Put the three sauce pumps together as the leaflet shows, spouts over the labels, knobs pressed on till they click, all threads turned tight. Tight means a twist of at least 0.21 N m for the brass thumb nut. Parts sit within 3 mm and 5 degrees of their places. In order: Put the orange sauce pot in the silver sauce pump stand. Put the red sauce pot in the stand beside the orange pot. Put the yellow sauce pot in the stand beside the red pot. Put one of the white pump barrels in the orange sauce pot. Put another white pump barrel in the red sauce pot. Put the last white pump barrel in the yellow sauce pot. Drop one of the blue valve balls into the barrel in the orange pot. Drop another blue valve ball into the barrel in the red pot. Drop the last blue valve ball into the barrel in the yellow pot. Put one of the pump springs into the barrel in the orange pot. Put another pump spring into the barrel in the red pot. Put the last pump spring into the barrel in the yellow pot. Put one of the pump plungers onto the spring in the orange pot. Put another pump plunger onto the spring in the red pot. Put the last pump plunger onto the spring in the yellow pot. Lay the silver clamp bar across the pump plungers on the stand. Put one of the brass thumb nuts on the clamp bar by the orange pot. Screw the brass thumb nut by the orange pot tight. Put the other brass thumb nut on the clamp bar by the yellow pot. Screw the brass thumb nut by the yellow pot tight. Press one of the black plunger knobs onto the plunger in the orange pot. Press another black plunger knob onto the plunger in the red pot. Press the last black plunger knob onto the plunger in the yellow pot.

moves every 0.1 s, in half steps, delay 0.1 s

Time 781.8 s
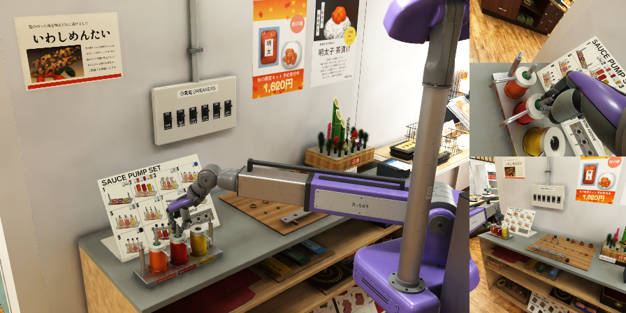C521 R454696595500600500404500528000t515541622i524561623m506549621r492529565l483531556e506646583

R502492500t500499500i500501500m500501500r500500499
R502486500t500499500i500501500m500501500r500500499
R502470500t500498500i500503500m500503500
R502458498t500493500i500506500m500509501r500500503l500500503
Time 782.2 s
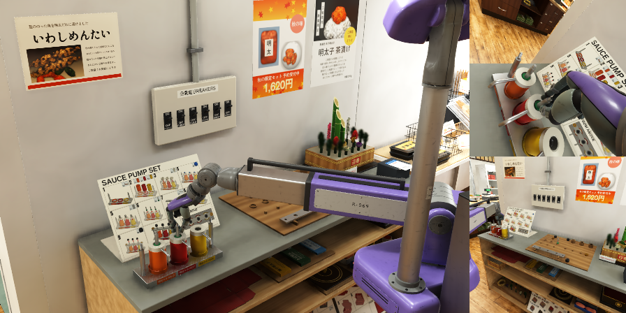C521 R454695595500600500404500528003t514539622i524563623m506550621r492529565l483531556e506645583

R504450498t500489500i500509500m500515501r500501505l499500505
R502450500t500488500i500510500m500516501r500501506l500500506
R502466500i500506500l500500509
Ri500502500r500501503l500500505
